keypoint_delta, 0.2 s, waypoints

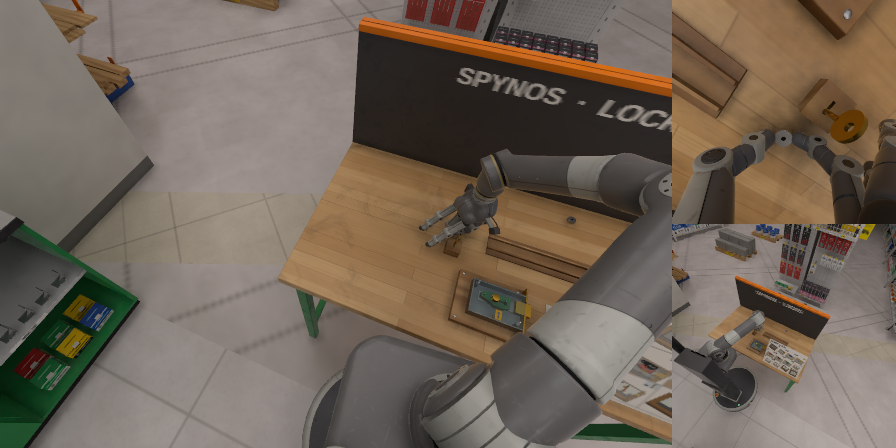R 399 860 525, 0 100 0, -98 0 -21, 21, tips 0 -24 175, 30 121 160, 0 20 177, -30 119 161. Base. Head 17 58. Camera 1735, 0 84 54, 100 0 0

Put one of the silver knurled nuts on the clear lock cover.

R500483497485500497515500503t500505499i500492506m500493499r500493505
